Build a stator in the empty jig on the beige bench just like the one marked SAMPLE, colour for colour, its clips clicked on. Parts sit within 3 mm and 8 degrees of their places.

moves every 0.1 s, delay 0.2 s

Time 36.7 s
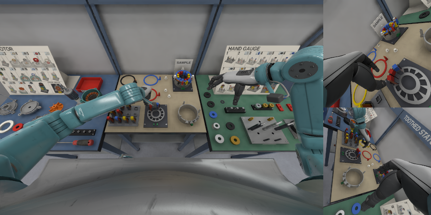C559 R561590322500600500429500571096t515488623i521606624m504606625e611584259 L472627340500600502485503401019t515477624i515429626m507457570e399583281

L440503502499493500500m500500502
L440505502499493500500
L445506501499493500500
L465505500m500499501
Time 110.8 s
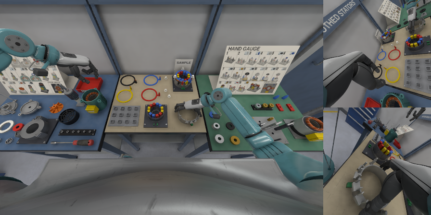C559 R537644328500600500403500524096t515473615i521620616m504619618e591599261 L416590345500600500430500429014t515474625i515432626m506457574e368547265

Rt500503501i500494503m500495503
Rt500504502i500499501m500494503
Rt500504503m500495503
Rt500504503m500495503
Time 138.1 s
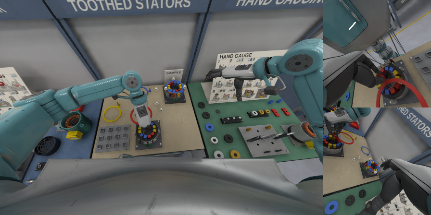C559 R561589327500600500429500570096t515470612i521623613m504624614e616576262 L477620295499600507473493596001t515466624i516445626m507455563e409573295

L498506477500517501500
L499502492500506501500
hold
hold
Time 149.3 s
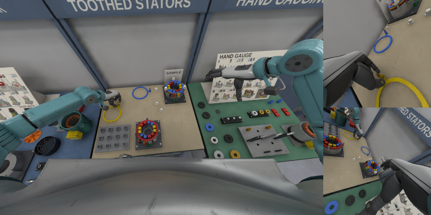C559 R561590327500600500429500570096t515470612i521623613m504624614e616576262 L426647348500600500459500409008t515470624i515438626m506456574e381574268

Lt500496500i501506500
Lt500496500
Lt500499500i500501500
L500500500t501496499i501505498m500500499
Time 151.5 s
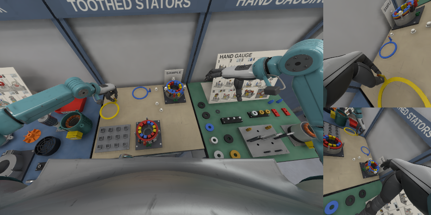C559 R561590327500600500429500570096t515470612i521623613m504624614e616576261 L427631347500600499452499412001t515466625i516445625m506456563e376566268

L530485466499539501500
L533493463499540501500
L534496462498540501500
L534497461498539501500
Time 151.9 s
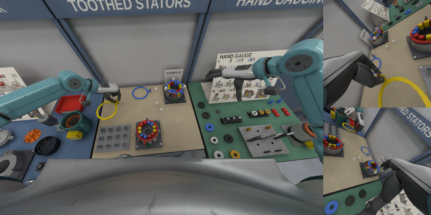C559 R561590327500600500429500570096t515470612i521623613m504624614e616576262 L438623334498600499413498452001t515466625i516445625m506456563e374562269

L534497461499539501500
L534497461499540501500
L534497461499540501500
L533497461499539501500
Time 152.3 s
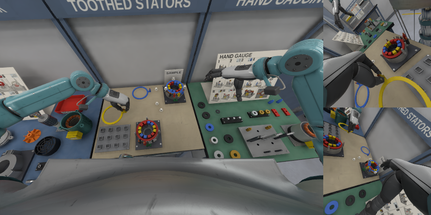C559 R561590327500600500429500570096t515470612i521623613m504624614e616576262 L453622318496600500400496507001t515466625i516445625m506456563e379565275

L533496461500539501500e524507524
L533496461500539501500e529506527
L533497462500538501500
L533497462500538501500
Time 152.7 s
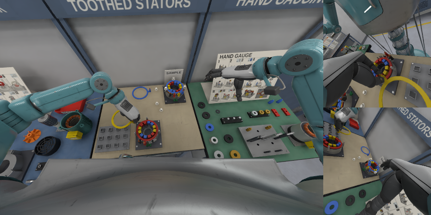C559 R561590327500600500429500570096t515470612i521623613m504624614e616576262 L467620302495600503420494560001t515466625i516445625m506456563e389568285

L532497463500538501500
L529502467500534501500
L524508473501528500500
L514507484501516500500
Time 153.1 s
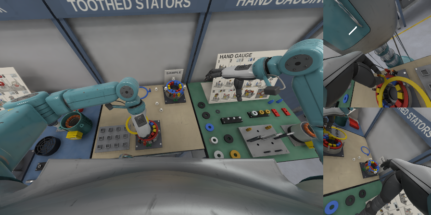C559 R561590327500600500429500570096t515470612i521623613m504624614e616576262 L480620286496600506463493593001t515466625i516445625m506456563e407573295

L504502494500505500500
hold
hold
hold
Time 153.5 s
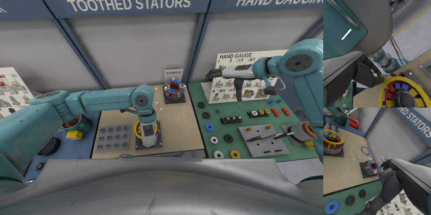C559 R561590327500600500429500570096t515470612i521623613m504624614e616576262 L483622282497600507477492597001t515466625i516445625m506456563e413574296

L501507499501502501500
L502513499502503503500
L501512500502502502500
L500507500501501501500
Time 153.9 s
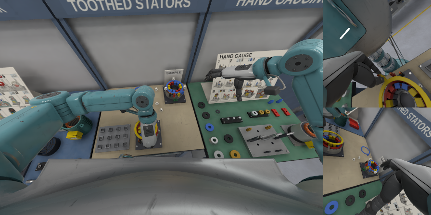C559 R561590327500600500429500570096t515470612i521623613m504624614e616576262 L484624282496600509479491597001t515466625i516445625m506456563e415575296

L500503500
hold
hold
L500502500
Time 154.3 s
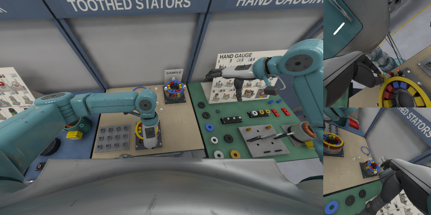C559 R561590327500600500429500570096t515470612i521623613m504624614e616576262 L484626282495599509480490597001t515466625i516445625m506456563e415576296

L500504500
L500506499
L500506499
L500504500
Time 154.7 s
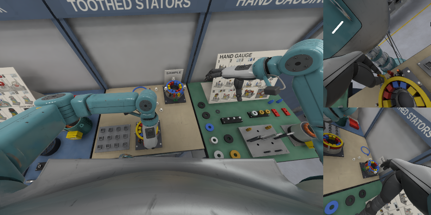C559 R561590327500600500429500570096t515470612i521623613m504624614e616576262 L484628282495599509480490597001t515466625i516445625m506456563e415577296

hold
hold
hold
L500502500
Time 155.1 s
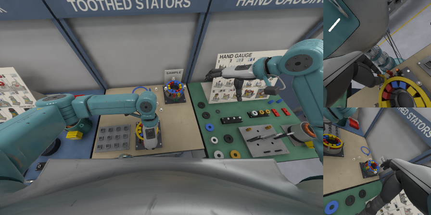C559 R561590327500600500429500570096t515470612i521623613m504624614e616576262 L484629282495599509480490597001t515466625i516445625m506456563e415577295

L500504500
L500504500
hold
hold
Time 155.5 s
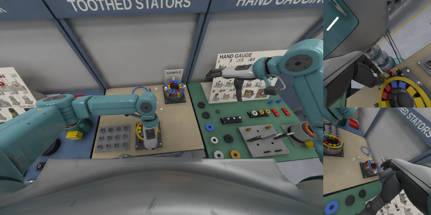C559 R561590327500600500429500570096t515470612i521623613m504624614e616576262 L484630282495599509480490597001t515466625i516445625m506456563e415577295

hold
L500500500t501494498i501505498
L500501500t500499500i500501500
Lt500501500i500499500
L500500500t500502500i500498500
L500496500t500502500i500498500
L500489500t500503500i499497500
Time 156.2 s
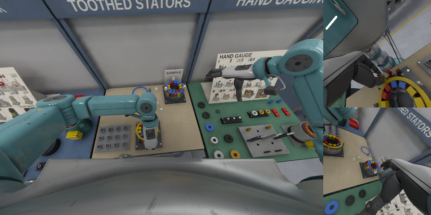C559 R561590327500600500429500570096t515470612i521623613m504624614e616576262 L484630282495599509480490597003t515468625i516443626m506456563e415577295

L500469500t500507500i499491500m500500503
L500453505500498500500t500505500m500501504
L498466526500489497500t501502500m500502506
L496490548500480495500m500500507e480488499
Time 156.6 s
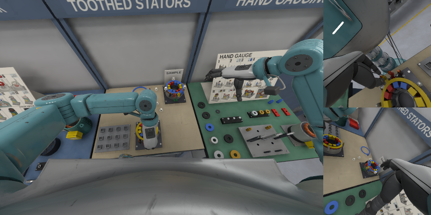C559 R561590327500600500429500570096t515470612i521623613m504624614e616576262 L484621282495599510480490597010t515472625i515438626m506456565e415573298

L494503561501474494500e479492496
L494505563502473493500
L494505563502473493500m500500502
L495505562503473494500m500500502
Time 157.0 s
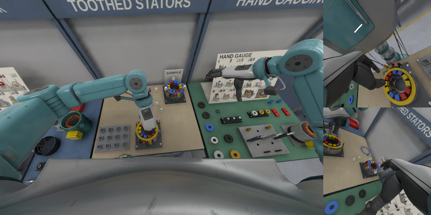C559 R561589327500600500429500570096t515470612i521623613m504624614e616576261 L482616302499600509451491587013t515473625i515433626m506457572e408569297

L495505562504473494500
L495506562505473494500
L495506562506473495500
L496505562506473496500e507497505
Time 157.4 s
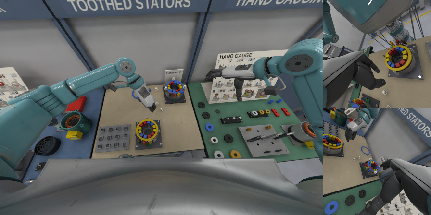C559 R561589327500600500429500570096t515470612i521623613m504624614e616576262 L480618329504599514421495561013t515473625i515433626m507457574e407570296

L496505562507473496500
L496507562507473496500
L496514560507473497500
L497522555508473498500
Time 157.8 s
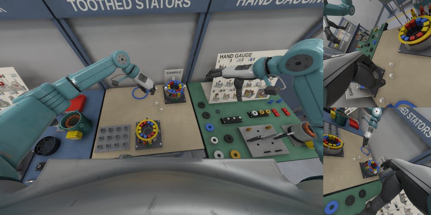C559 R561589327500600500429500570096t515470612i521623613m504624614e616576262 L478620355503597523404497526013t515473625i515433626m507457574e412569299

L499536540508475499500
L500545524507479499500
L500533511504487500500
L500513503502495500500
